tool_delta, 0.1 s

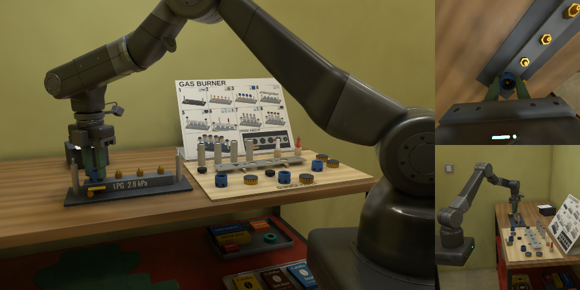R -309 262 789, 0 100 0, 89 0 -46, 32. Base. Camera 325, 0 24 97, 100 1 0

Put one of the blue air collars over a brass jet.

R500500501500500500511 B500500500
